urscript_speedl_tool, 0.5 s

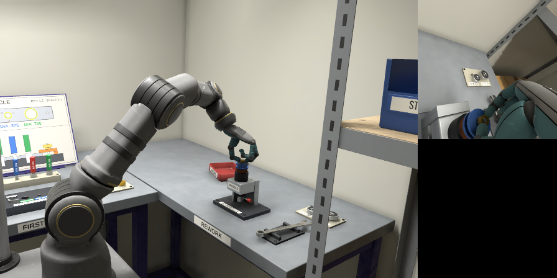R 110 324 1039, 0 100 1, 96 0 -29, 4, tips 14 26 91, 15 50 92, 5 36 62. Base. Camera 466, 1 24 97, 100 -4 0

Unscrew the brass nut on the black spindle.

speedl(in_tool([0.005, 0.003, 0.000, 0.01, 0.00, -1.55]), a=5)
rq_move(255)
set_thumb([0.003, 0.021, -0.011])
set_index([0.005, -0.019, -0.011])
set_middle([0.000, 0.000, -0.009])
set_base([0.000, 0.000, 0.000])
